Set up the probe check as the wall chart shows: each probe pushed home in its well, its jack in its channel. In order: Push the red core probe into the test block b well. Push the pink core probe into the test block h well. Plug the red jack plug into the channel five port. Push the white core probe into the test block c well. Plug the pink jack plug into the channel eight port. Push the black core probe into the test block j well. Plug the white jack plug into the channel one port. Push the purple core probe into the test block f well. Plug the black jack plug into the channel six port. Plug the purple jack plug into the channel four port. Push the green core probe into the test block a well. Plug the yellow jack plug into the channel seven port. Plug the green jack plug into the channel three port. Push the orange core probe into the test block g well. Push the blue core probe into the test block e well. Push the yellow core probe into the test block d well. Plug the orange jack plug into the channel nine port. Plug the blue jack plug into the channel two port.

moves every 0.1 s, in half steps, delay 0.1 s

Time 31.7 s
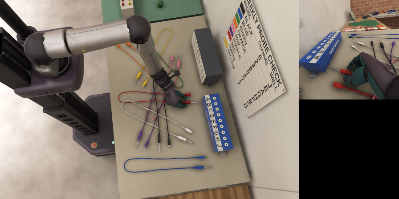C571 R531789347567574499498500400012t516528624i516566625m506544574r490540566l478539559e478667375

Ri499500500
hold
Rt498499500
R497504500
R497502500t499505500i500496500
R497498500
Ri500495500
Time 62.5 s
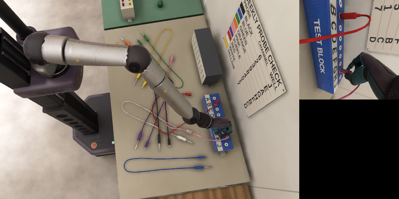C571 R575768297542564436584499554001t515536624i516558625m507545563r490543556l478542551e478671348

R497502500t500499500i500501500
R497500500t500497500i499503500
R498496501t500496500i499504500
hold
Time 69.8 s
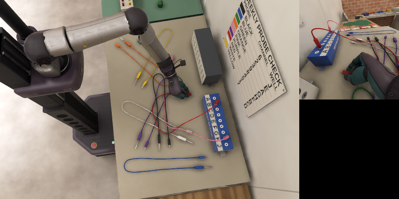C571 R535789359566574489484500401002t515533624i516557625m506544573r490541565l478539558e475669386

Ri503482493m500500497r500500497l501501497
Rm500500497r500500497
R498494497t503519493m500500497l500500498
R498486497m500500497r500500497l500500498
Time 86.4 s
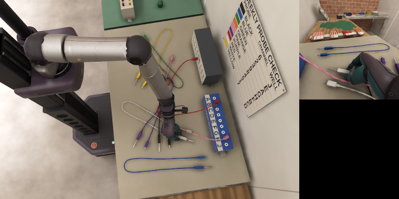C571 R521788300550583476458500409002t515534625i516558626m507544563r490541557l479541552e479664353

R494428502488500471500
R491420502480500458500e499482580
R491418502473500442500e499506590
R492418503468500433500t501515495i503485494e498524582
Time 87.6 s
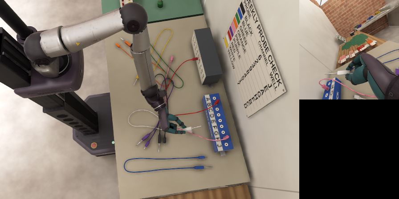C571 R524747302587540472470500405001t511535624i516557626m507545562r490543556l478542551e476649375

R537430522505442559500
R539436521501442560500
R540446522497440561500t501525491i504477490
R544456524491440560500
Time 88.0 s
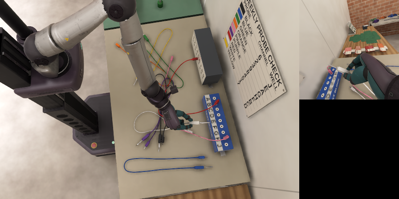C571 R531736307571570504506499400002t518534625i516557626m507545562r490543556l478542551e466624368

R545466526485440559500
R546474527481440558500
R545480528475442555500
R545482528470442553500
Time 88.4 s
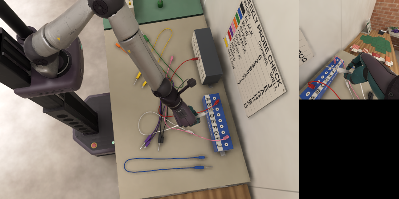C571 R537732312543589516536499407002t517535625i518558626m507545562r490543556l478542551e462618364

R545486531466442551500t502521492i501479491
R545490536464442548500t502514495i500485494
R544496537459442545500t502512496i497487495
R545498538455440540500t505512496i494487495
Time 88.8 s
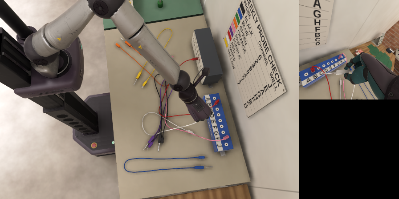C571 R544730316510599508565499424001t514535625i524557626m507545562r490543556l478542551e463619365

R543502540451440535500t505514495
R541502539449442529500t503517495i502485495
R539502541447442526500t501519493i502482493
R537502542443442521500t501520493i503480492
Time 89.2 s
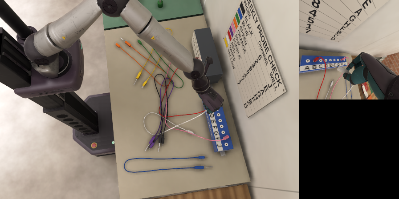C571 R550731322490597480587499451002t519534625i517558626m507545562r490543556l478542551e466625372

R536502540442440517500t500517494i503482493
R535502539441440513500t500519493i504480492
R532502538439442507500t500522492i503477490
R534504537440444501500t499520493i502479491
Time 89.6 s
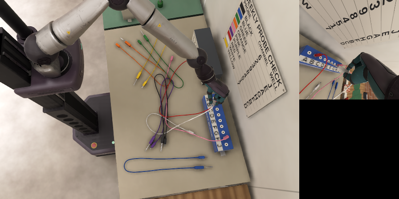C571 R558731328494582442599499488002t519535625i519558627m507545562r490543556l478542551e467637390

R537510535446448499500t500522492i501477490
R542518531455456497500t500524490i504476489
R544536524469468496500
R543554517481480495500
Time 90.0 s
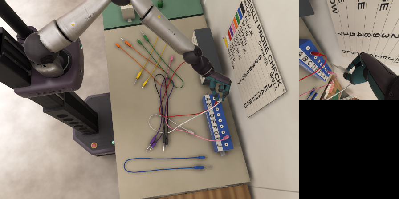C571 R565732333513561422599500517001t518535625i516557626m507545562r490543556l478542551e465657406

R535564509t500524491
R522566503496496498500
R512550499
R504534499t499517494i501482493
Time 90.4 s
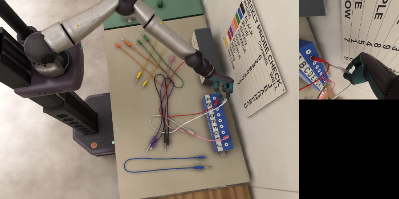C571 R571741335519556419597500523002t518535625i518558626m507545562r490543556l478542551e466669406

R502516499t498512496i500488495
hold
Ri502487496
hold
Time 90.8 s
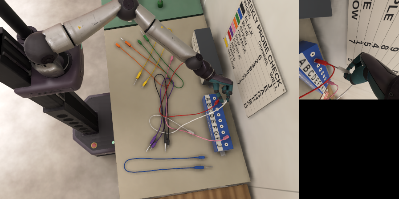C571 R572746335519556419597500523002t517534625i516558626m507545562r490543556l478542551e467673406

hold
hold
hold
hold
R498498497
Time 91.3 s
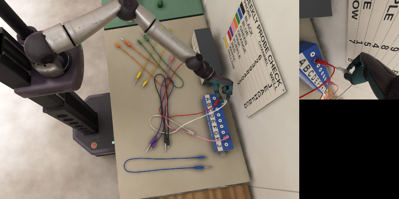C571 R572746335519556419597500523002t516535625i516558626m507545562r490543556l478542551e467673406

R496498495
hold
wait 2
R488510497497500502500
R478522494494500505500
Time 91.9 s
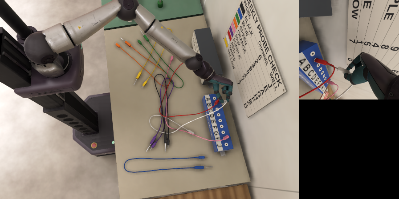C571 R572746334519556419597500523002t516535625i516558626m507545562r490543556l478542551e467673406

R479534496492500506500
R489538499492500506500
R498532501
R499524498497500502500
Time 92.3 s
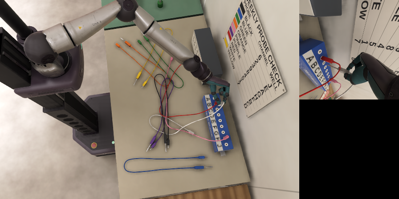C571 R569750334518553417597503523002t516535625i516558626m507545562r490543556l478542551e466677407

R499514498
hold
Rt499511497i502486495
hold
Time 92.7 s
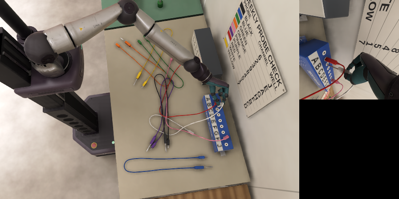C571 R570753334517552416597505523002t516535625i516558626m507545562r490543556l478542551e466680406

hold
R497500500499500496500
R497502500499500493500
R497506500499500493500t501513496
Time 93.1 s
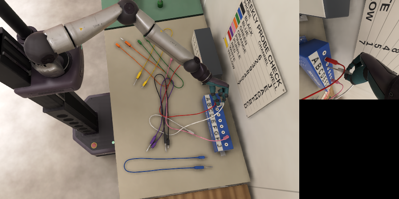C571 R569754334518552416597504523003t515533625i516557626m507545562r490543556l478542551e465682407

R499508498
R500510497
R500510497
hold
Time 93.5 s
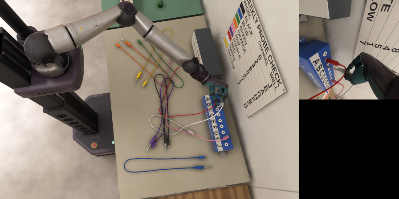C571 R570755334519551416597502523003t514534625i516557626m507545562r490543556l478542551e464685407

Rt502514496i502486495
Rt503516495i503484494
Rt503519494i503482493
Rt503521493i504479492
Rt503523492i504477491
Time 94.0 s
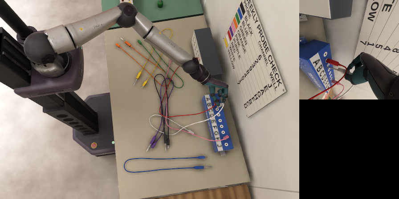C571 R570755334519551416597501523002t514534625i516558626m507545562r490543556l478542551e464686407

R496498498t504525490i504475489
R499486498t504521492i500478490
R500482500t504515495i500484494
R506486501t504513496i502487495
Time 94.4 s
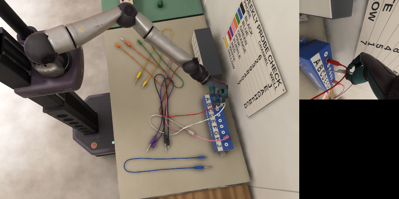C571 R570755334519551416597501523001t512535625i516557626m507545562r490543556l478542551e464685407

R509494498
R509500498
R504506499
R500510497
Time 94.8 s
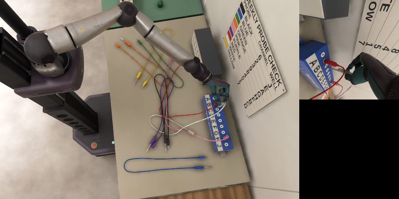C571 R571754335519551416597502523002t513534625i516558626m507545562r490543556l478542551e465684406

R499510498
hold
hold
hold
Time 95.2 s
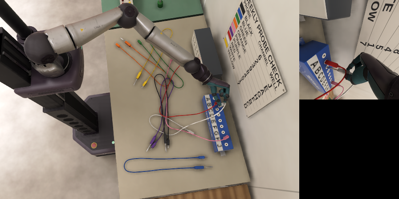C571 R572756335519551416597501523002t513534625i516558626m507545562r490543556l478542551e465685405

hold
R498502497
R498504497
R498506497t503514496i503485495
Rt503517495i503482494
R498498497t504519494i504480493
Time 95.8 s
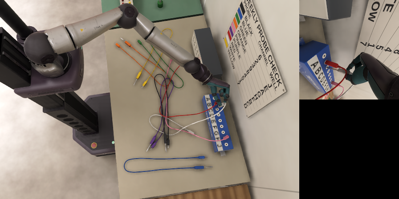C571 R572756335519551416597501523002t512535625i516558626m507545562r490543556l478542551e465685405

Rt504519494i504479492
Ri503478491
Rt504519493
Ri493483493
